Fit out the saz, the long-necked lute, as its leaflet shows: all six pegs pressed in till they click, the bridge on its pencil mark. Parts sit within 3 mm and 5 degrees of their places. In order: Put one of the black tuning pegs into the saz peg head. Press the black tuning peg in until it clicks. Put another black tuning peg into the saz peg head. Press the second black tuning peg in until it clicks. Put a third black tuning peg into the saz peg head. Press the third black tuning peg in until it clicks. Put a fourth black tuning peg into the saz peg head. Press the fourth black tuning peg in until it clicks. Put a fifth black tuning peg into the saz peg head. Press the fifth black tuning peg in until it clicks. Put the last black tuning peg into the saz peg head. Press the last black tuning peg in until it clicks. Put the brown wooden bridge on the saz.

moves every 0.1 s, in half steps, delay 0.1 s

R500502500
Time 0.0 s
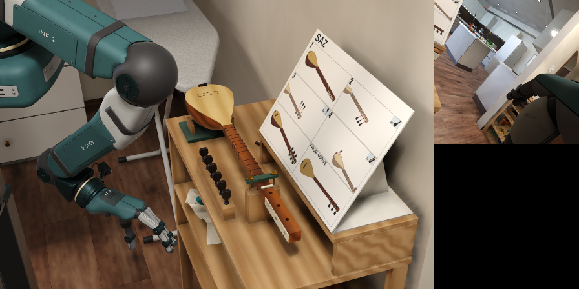C533 R461697471542588478573452451096t515488623i521606624m504606625e468602461

Rm500498500
Ri498500500m500481499
Ri496500500m500456485
Ri495500500m501446462
Rm502461457
Ri498500500m502484470
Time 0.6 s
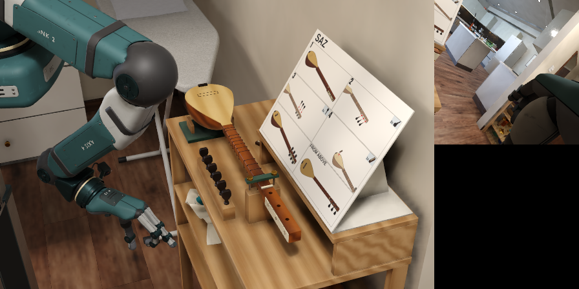C533 R461697471542588478573452451075t515488623i517605624m505552598e469602461

Rm501496488
Rm500499494
Rt500501500i500499500m500500496
R501504510500496502500t500512501i500489501m500500497
R504504524498488504500t500513501i500487501
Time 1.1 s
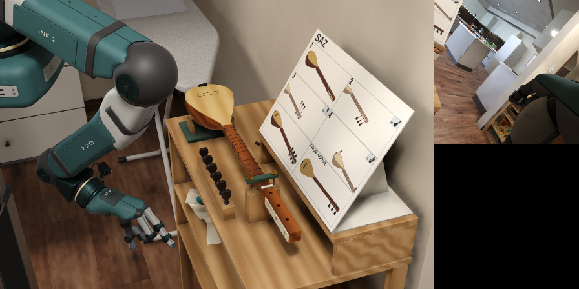C533 R461697471542588478573453451069t515489623i516603624m506544575e469602461

R507506550497476510500t500514501i500486501
R511508575495462514500t500513500i500486500
R513510597492450519500t500513500i500487500
R516512609490442521500t500513500i500488500
R517512613490440521500t500511500i500488500
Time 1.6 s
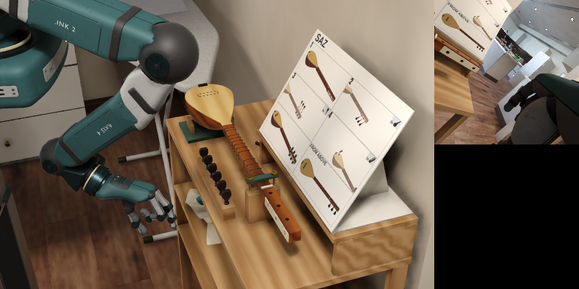C533 R462699485538591485587459473038t515510624i516582625m506544575e476601477

R517512615488438519500t500509500i500488500
R515512617488438517500t500509500i500495500
R515512619486438517500t500508500i500496500
R515512619485440515500t500505498i500492498m500500499
R517510621483442514500t500503500i500498500
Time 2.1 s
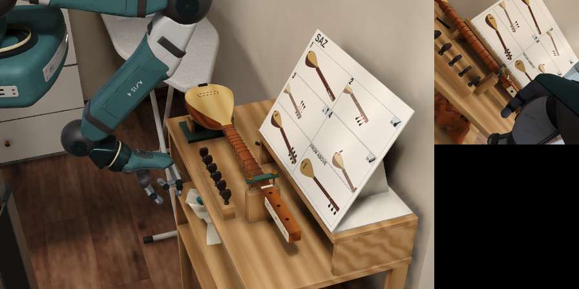C533 R467702517528596491592476532015t515526624i516568625m506544575e482591514

R515510621483444512500t500507498i500493498m500500499
R511508621483446508500t500498501i500502501m500500501
R507506622484448503500t500504499i500495499m500500499
R505502622486450501500t500497501i500504501m500500501
R503498620488454497500i499503501
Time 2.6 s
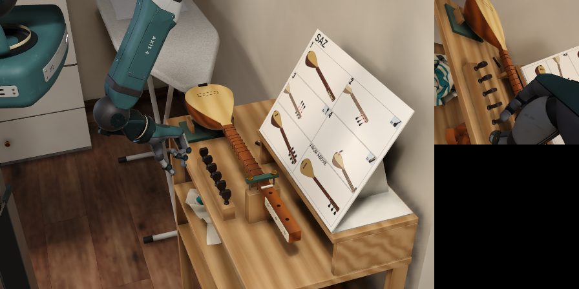C533 R470704547526596489567490574008t515530624i516562624m506544573e473577545

R503498618489456495500m500500501
R507500614491462493500
R516506607493468493500
R526512588495478494500
R536518567496488496500
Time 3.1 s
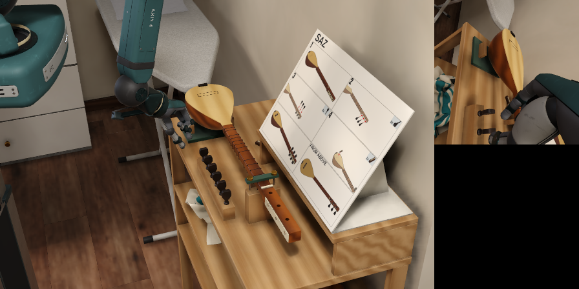C533 R474704575535593491538495593012t515527624i515566626m506544574e460569562

R540522544
R543524530
R532520517500502500500
R515510509
hold
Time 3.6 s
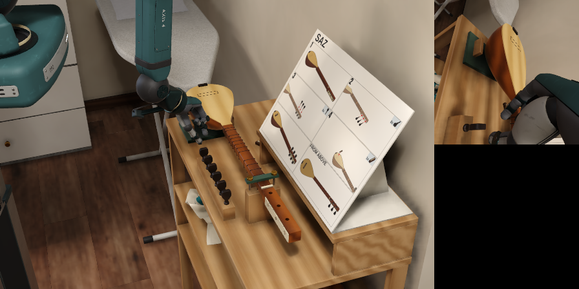C533 R483709584536593490535497594012t515527624i515566626m506544574e459572563

hold
hold
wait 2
R500504498
hold
hold
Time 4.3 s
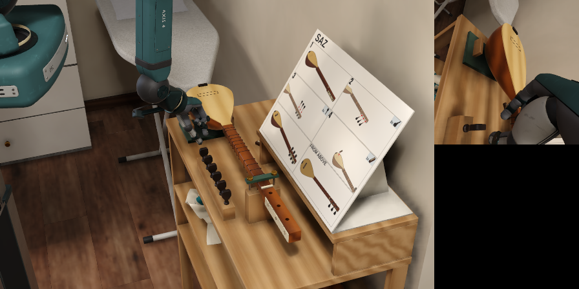C533 R483709584536593490535497593012t515527624i515566626m506544574e459572563

R502506500
R500520500
R500536500
R500542500
R500542500
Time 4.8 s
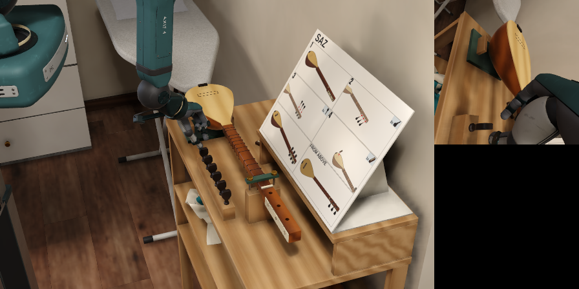C533 R483714584536593490535497593012t515527624i515566626m506544574e460576563

R500538500
R500534500
R500522500
hold
hold
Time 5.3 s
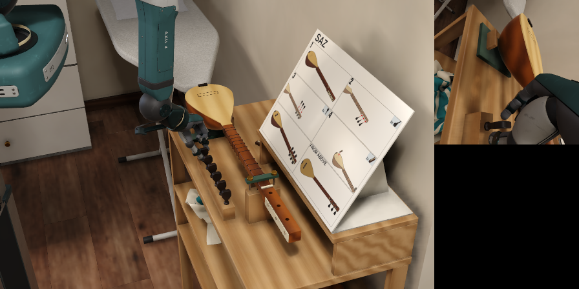C533 R483721584536593490535497593012t515527624i515566626m506544574e460584563

hold
Rt500506500i501493500
hold
Ri501493500
Rt500504500i501493500
Rt500504500i501493500
Rt500504500i501493499
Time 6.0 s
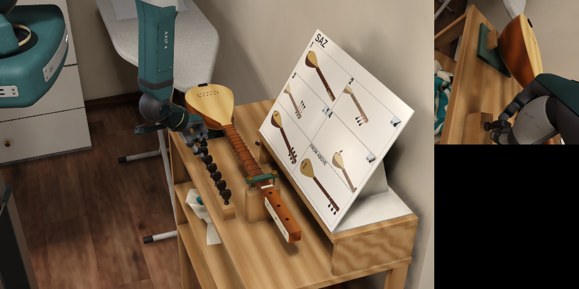C533 R483721584536593490535497593002t515533624i516558626m506544574e460585563

Rt500502499
Rt500509497i501490496m500500498
Rt501515495i502485494m500500497
Rt502516494i503484493m500500497
R500490500t502517494m500500497
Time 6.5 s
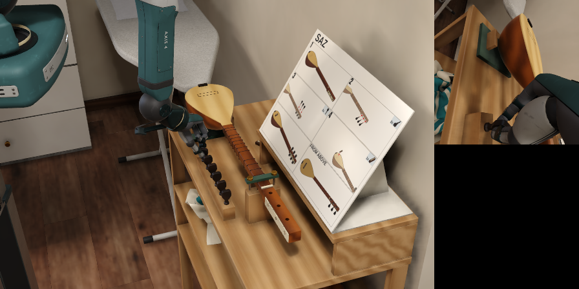C533 R483721584536593490535497593000t515535624i516554626m506544573e460585563

R500468500m500500497
R500446496502502502500t501515495i501483493m500500497
R497434490504508504500m500500497
R499430470511522509500
R501432444522542518500t502515495m500500497
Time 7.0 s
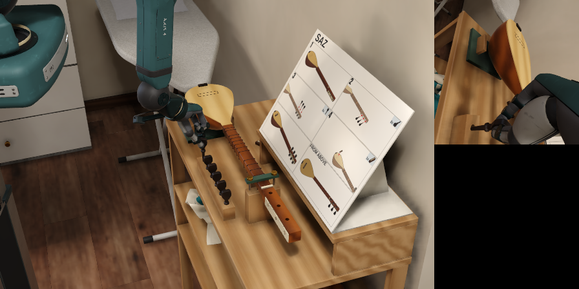C533 R483711583535593490538495593000t515536624i518554626m506544568e460575563

R509450421530560523500
R519478406536570525500m500500497
R527502399538574523500
R529512399540574520500
R529514399540574518500m500501499
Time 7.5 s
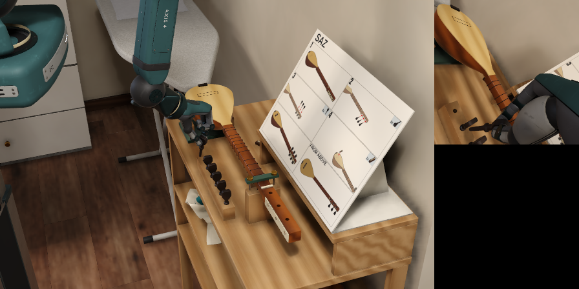C533 R485701565515599504579485560000t515536624i517554626m506544564e468567550

R529514397542574516500
R528514395543574514500
R526516395543574510500
R524516395545574508500
R524518395547574506500
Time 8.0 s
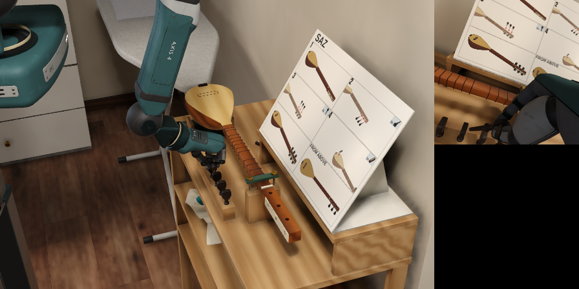C533 R491704541513593533599488493000t515536624i517554626m506545563e479575530

R524518395547574504500
R522518395548572501500
R520518396548572500500
R520518396550570495500
R522518393550570493500
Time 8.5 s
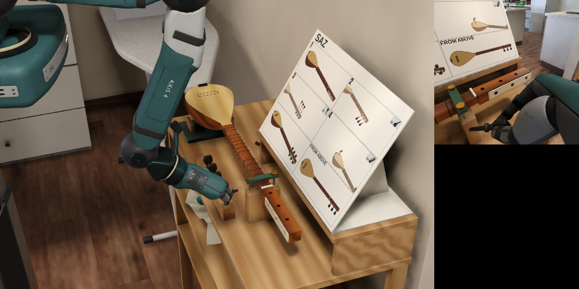C533 R498707517540574554574509433000t515536624i517554626m506545563e483585507

R522520393551570491500
R523522397551566489500
R523522407547560488500t503516495
R526524431541548490500
R533526467533532493500
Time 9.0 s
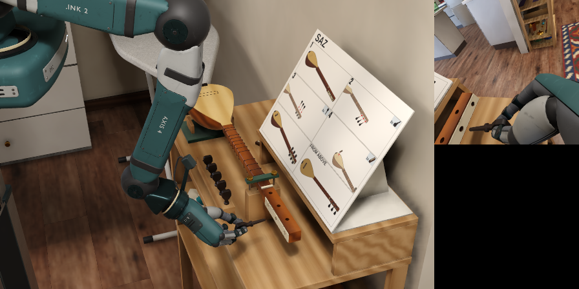C533 R505710492576546547529541414000t516536624i517554626m506545563e481593489

R529522489522516496500
R516514499
R502506498502502500500
hold
hold
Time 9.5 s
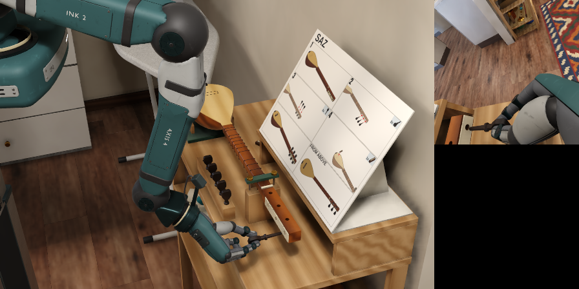C533 R511714488584535542518554418000t516536624i517554626m506545563e480597487

R502500500
R504500498
R508500497
R510502499
R512502501
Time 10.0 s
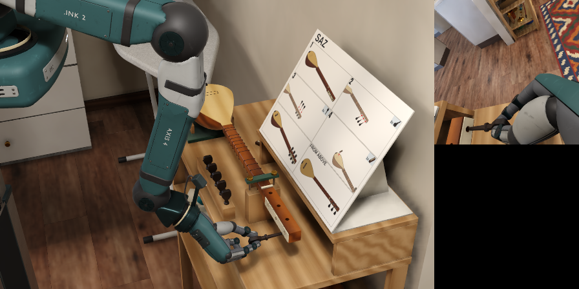C533 R511713488584535542518554418000t516536624i517554626m506545563e480596487

R512502503500498500500
R510502503
hold
hold
hold
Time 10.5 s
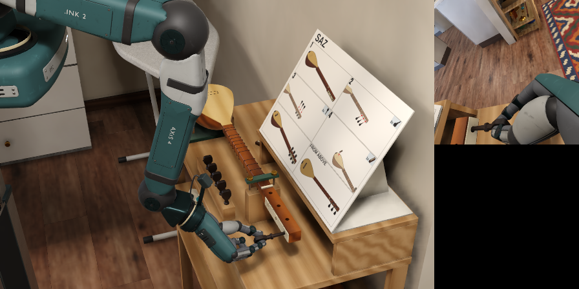C533 R514713488584535542519554418000t516536624i517554626m506545563e480596488

R502502502t504523491i504476489
R508502503500498500500t505528487i505471485
R512502503t505529487i506470485
R514502505500498500500
R516502504500498500500t502528487
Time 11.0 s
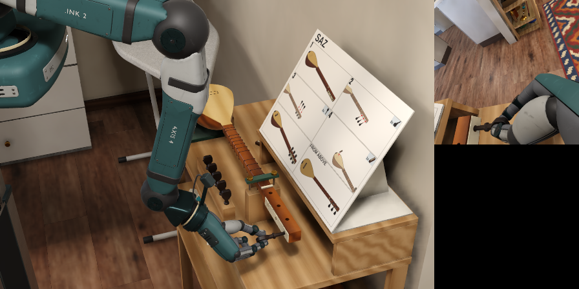C533 R515713489583535543519554418000t517537624i516554626m506545563e481596488

R518502504t502521491i505476489
R516502502t501507498i502492497
Rt500499500i500501500
Rt501497500i500503500
Rt500495500i499504499
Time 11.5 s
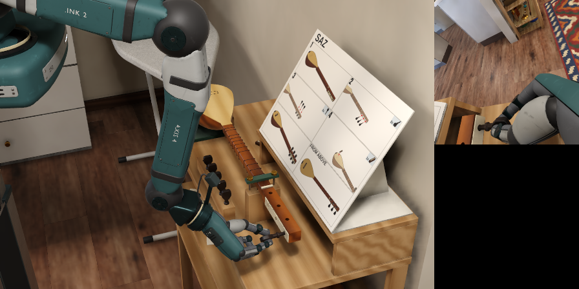C533 R517713489583535544520555419000t517536624i516556626m506545563e481595489

Rt499494500i499506499m500498503
Rt498496500m500499507
Rt499500500i500502500m500499507
R496502498t499500500i500502500m500500503
R478500496500502500500m500500502
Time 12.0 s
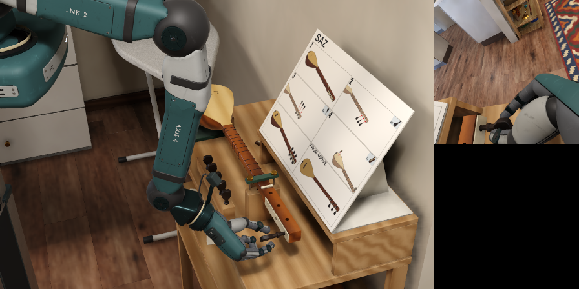C533 R518713489583535544520554419007t516531624i516562625m506543570e481595489

R459498492500504500500m500500502
R457496496
R468494503m500500502
R481492510500498500500m500500502
R491492513m500500502
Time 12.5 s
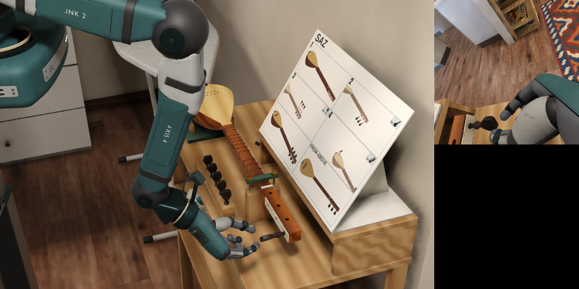C533 R510712489583535542519554418008t516531624i515564625m507543572e480595488

R503496512500496500500m500501502
R513500509
R519502506
R519502506500498500500
R521500506
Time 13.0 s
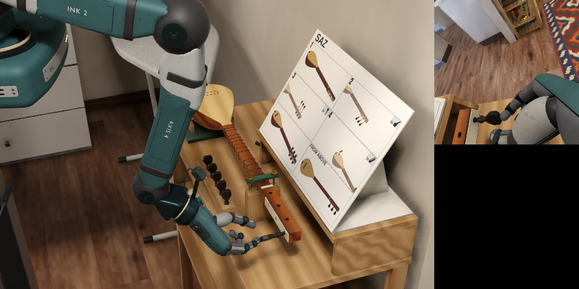C533 R511711491582535544520555419008t516530624i515564625m507544574e481594489

R527500508500496498500
R531502509
R527502510
R519502506
R514500505500498498500i500500501
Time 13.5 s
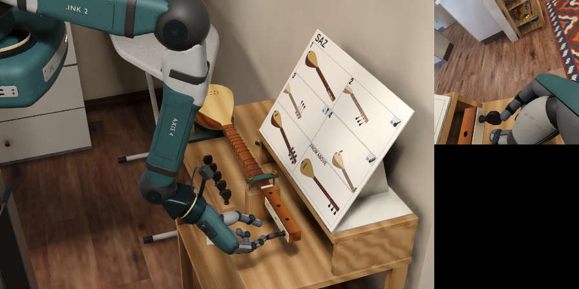C533 R514711492582536545521555419008t516530624i515563625m507544574e481593490

hold
hold
R492496503498498498500t499497500i500503500
R470490505492496499500i500504500
R459488532474476504500
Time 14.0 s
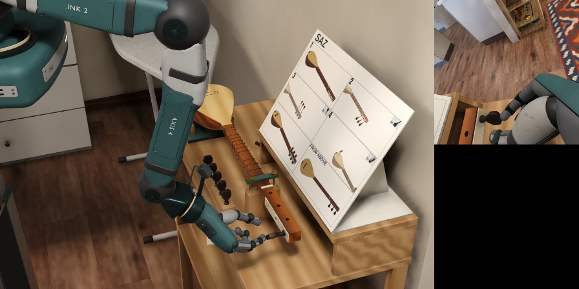C533 R513710492581536545522553418010t515529624i515565626m507544575e481593490

R464486564457452510500i500501500
R474486585447438511500
R476488591445434509500
R479488592444432505500
R477488593444430505500
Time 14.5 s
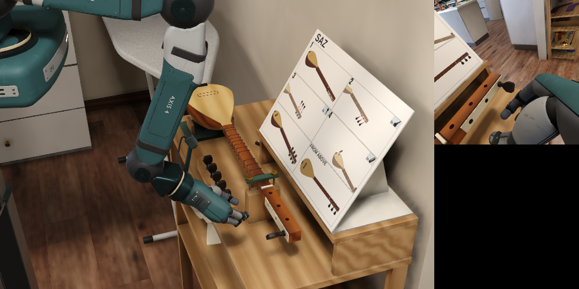C533 R504707509554563556557522421012t515528624i515566626m507544575e483587499

R477488595446428503500
R479488594448428501500
R477490595449428497500
R477490595449426495500
R475492593451426493500
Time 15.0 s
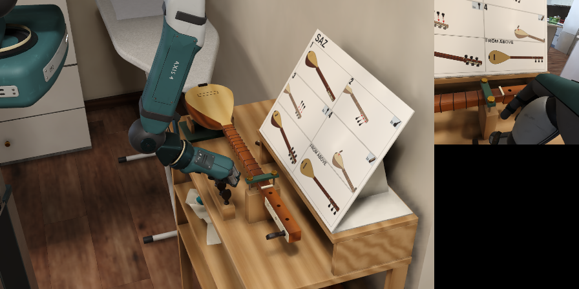C533 R497704531521588543594494467012t515528624i515566626m507544575e482578518

R475492593451426493500
R473492593453426490500
R471492593455424486500
R469496593456424484500
R472500591456424482500
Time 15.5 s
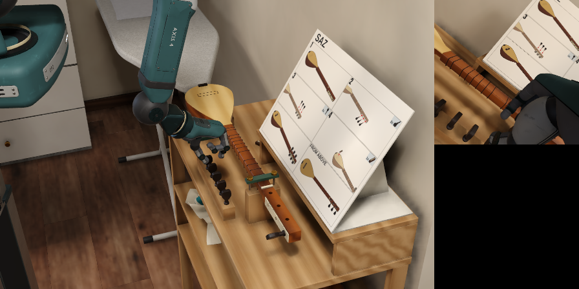C533 R490702553512599511592485537012t515528624i515566626m507544575e476570538

R476516589458426480500
R482532584462430477500
R486546570468440479500
R491552553474452482500
R493552533485470489500
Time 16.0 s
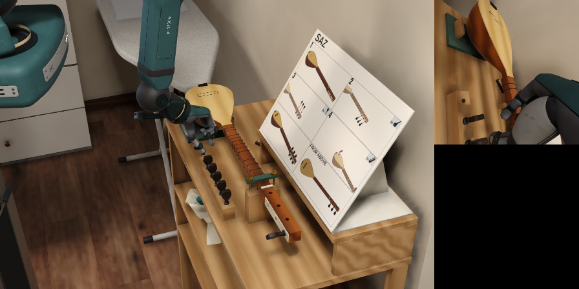C533 R486709571531595489552493585012t515528624i515566626m507544575e466571555

R496550516493486495500
R497546506
R498542502
R498528500
hold
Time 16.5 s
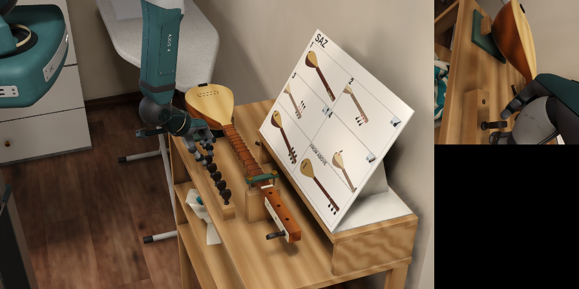C533 R486720574535593487543496590012t515528624i515566626m507544575e464583558

R500502500
hold
Rt500504501i500494500
hold
Rt500505500i500494500
Rt500506500i501494500
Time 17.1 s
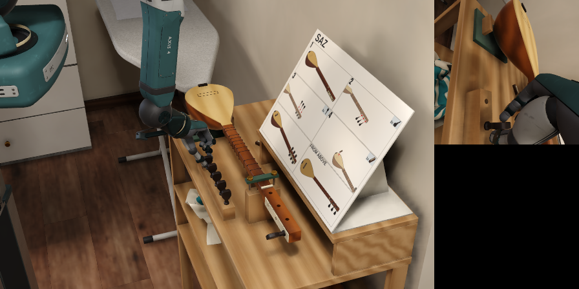C533 R486721574535593487543496590007t515531625i515561626m507544575e464584558

Rt500506500i501494500
Rt500505500i501493500
Rt500502499i500497499
Rt501507497i501491496m500500498
Rt502513495i503486494m500500497
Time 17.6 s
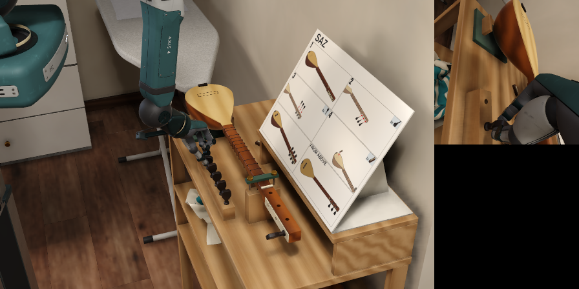C533 R486721574535593487543496590000t515535625i516556627m507544575e464584558

Rt502517494i503484493m500500497
R500498500m500500497
R500480500m500500497
R500456498m500500497
R499438492502504502500m500500497
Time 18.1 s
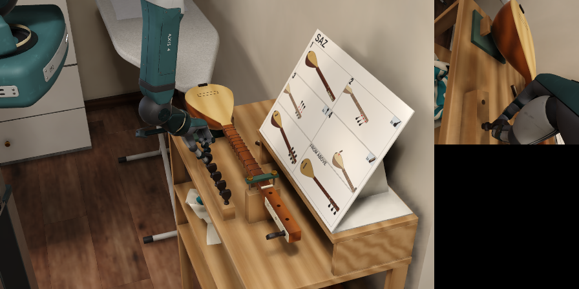C533 R486718574535593487543496590000t515537624i516555626m507544569e464583558

R499432484507512505500
R498432462517532512500m500500497
R502438438530554521500
R509464423536568525500i503484493m500500497
R517490420540572524500
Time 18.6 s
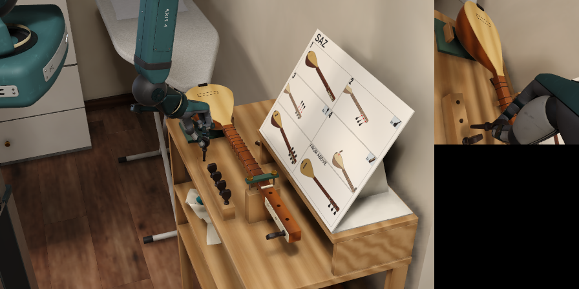C533 R485701566522597494566489574000t515537624i516555626m507544565e466566553

R523508420542574522500
R523514420542574520500m500501498
R522516418544572516500
R520514418545572514500
R518514416545572514500
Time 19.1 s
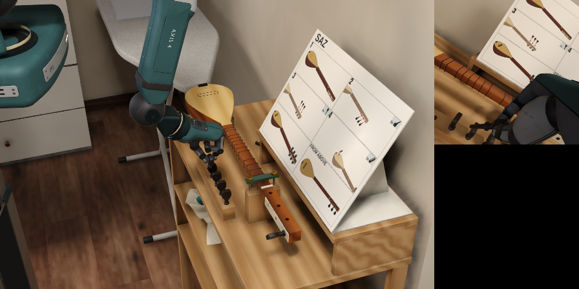C533 R489702547509597523598487513000t515537624i517555626m507545562e476570537

R518516416547572512500
R518516418547572510500
R516516418549572507500
R516516418549572505500
R514518416551572503500
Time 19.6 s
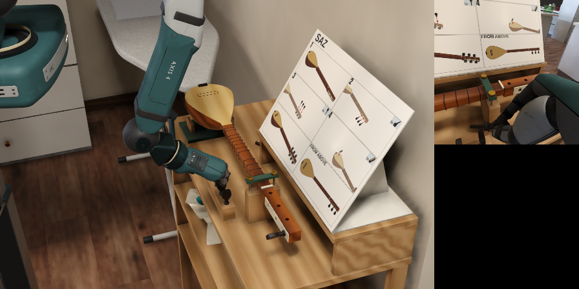C533 R494705530523583550589503455000t515537624i517555626m507545562e482579519

R514518416550570501500
R512520418552570499500
R514520418552570497500
R515520420554568497500
R515520426552564495500
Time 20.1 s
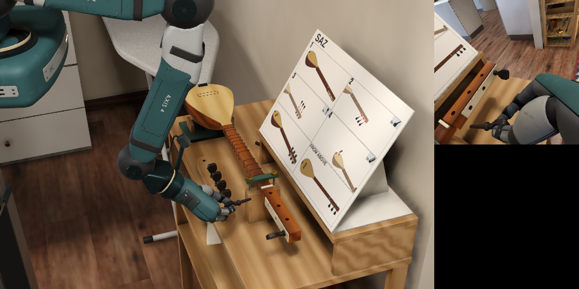C533 R499708509561554558543539418000t515537624i517555626m507545562e483588502

R518520438548556494500
R527524463538540496500
R531524487528524497500
R522518500514512499500
hold
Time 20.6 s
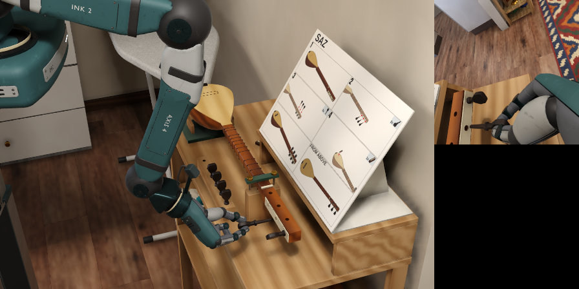C533 R506713499582533546516565426000t515537624i517555626m507545562e482595495

hold
hold
hold
R502500502
R503500506500498500500
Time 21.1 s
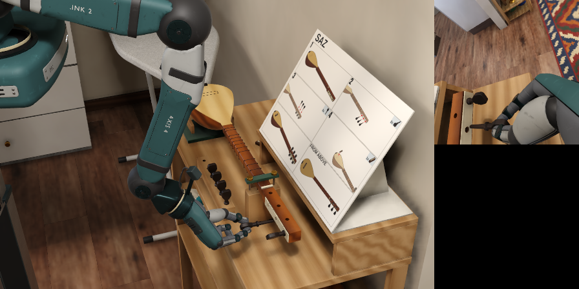C533 R507713499583533546515566426000t515537624i517555626m507545562e482595495

R507500505
R509502505
R512502503
R512502503500498500500
hold
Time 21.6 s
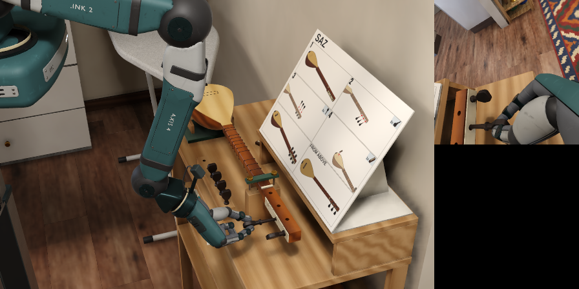C533 R509713500582533547516566426000t515537624i517555626m507545562e482594496

hold
R500502500
hold
Rt502517494i502482492
R504504500t504526489i504474487m500500501
R508504497500500500500t504528487i506472485
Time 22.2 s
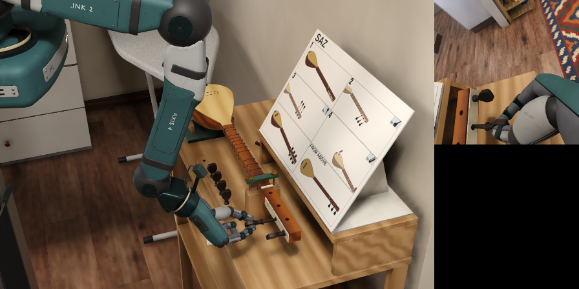C533 R510713500582533547516566426000t515537624i516555625m507545562e482594497

R512504499
R516504502i506471485
R516502504500498500500t504527488
R516502504t503523491i505475488
R516502502t502510497i502489496
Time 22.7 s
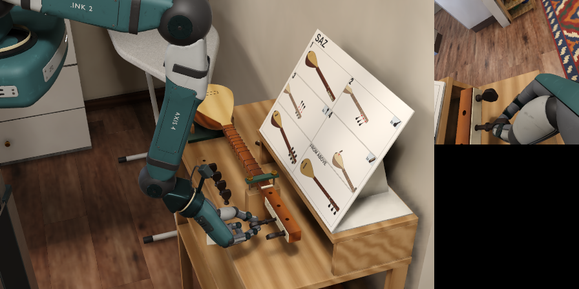C533 R512713500582533548517566426000t515538624i516555626m507545563e482594497

Rt500499500i500501500
Rt501497500i500502500
Rt501495500i500503500
hold
Rt500499500
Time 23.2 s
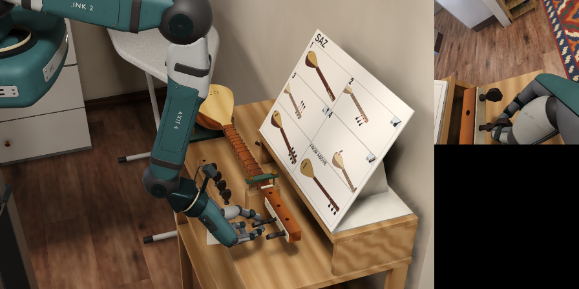C533 R514713501581533548517566427003t516534624i516559626m507545563e482593497

Ri499502499m500499505
R498502500t499498500i499504499m500500504
R484502496m500500505
R465500491500502500500m499501504
R459496494m500498505
R466492501m500498504
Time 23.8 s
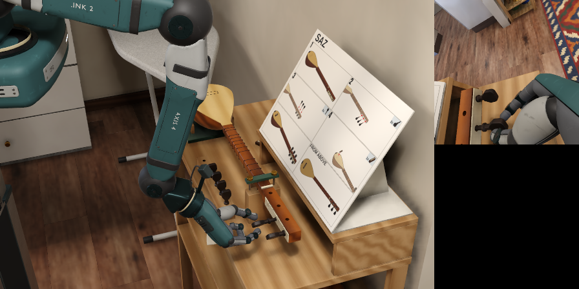C533 R511713500582533547516566426008t515531624i515563625m507545569e482594497

R481490508m500499503
R489490511500498500500
R501494510t500499501
R509500509500498500500
R517502508500498500500
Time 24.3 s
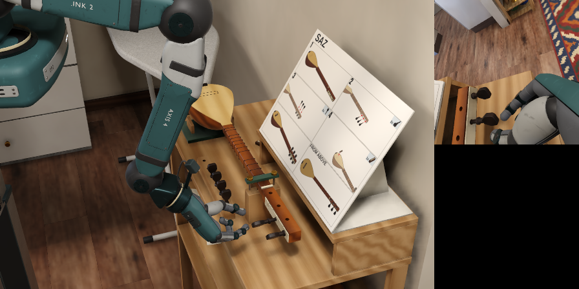C533 R506710501581533548517566426008t515531624i515564625m506543574e482593497

R519502506500498500500
R521500506
R527500508500498498500i500500501
R531500509
R531502509500498498500
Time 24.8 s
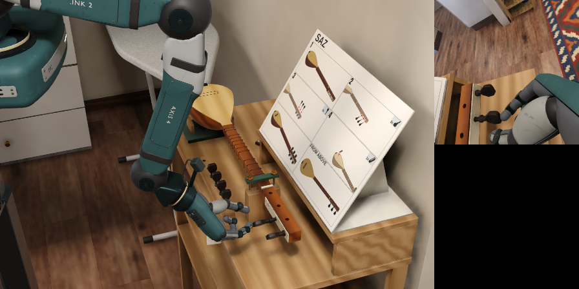C533 R509710503581533549517566427008t515530625i515563625m506543574e482592498

hold
R514500505500498498500
hold
hold
R494496501500500498500t500497500i500505501
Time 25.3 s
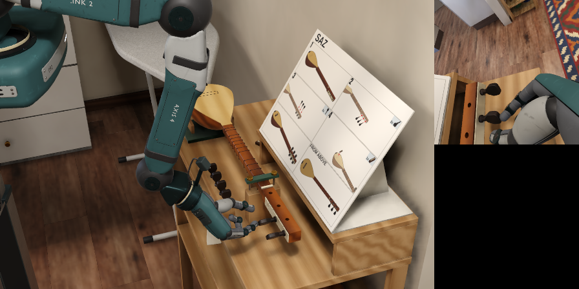C533 R511710503580533550518566427008t515530625i515563625m506543574e483591499

R474490498494496499500
R465490515476478500500i500504500
R471488537460458502500i500500499
R479488554448444503500
R485488560446438503500
